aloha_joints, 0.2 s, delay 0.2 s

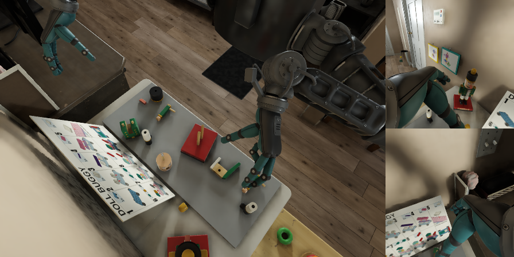R joints 78 53 -48 101 70 -93 92, 596 -246 345, 13 58 -80, 76 -58 -30, 96, tips 15 -12 123, 21 106 124, 4 106 125, -13 107 122. L joints 84 66 -62 135 49 -103 132, 508 270 328, 58 -27 -77, -43 -90 -2, 96, tips 15 12 123, 24 -105 125, 6 -106 125, -10 -41 67. Torso joints 304. Base. Camera 716 308 817, -36 -31 -88, -67 74 2
[1.460, 1.160, -1.087, 2.349, 0.855, -1.804, 2.303, 1.00, 0.015, 0.012, 0.123, 0.024, -0.105, 0.125, 0.006, -0.106, 0.125, -0.010, -0.041, 0.067, 1.363, 0.929, -0.838, 1.770, 1.230, -1.620, 1.610, 1.00, 0.015, -0.012, 0.123, 0.021, 0.106, 0.124, 0.004, 0.106, 0.125, -0.013, 0.107, 0.122, 0.304, 0.000, 0.000, 0.000]

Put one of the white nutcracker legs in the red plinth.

[1.499, 0.924, -1.199, 2.282, 0.825, -1.948, 2.371, 0.61, 0.015, -0.011, 0.124, 0.024, -0.080, 0.126, 0.006, -0.083, 0.125, -0.010, -0.041, 0.067, 1.361, 0.930, -0.838, 1.771, 1.229, -1.618, 1.611, 1.00, 0.015, -0.012, 0.123, 0.021, 0.106, 0.124, 0.004, 0.106, 0.125, -0.013, 0.107, 0.122, 0.305, 0.000, 0.000, 0.000]
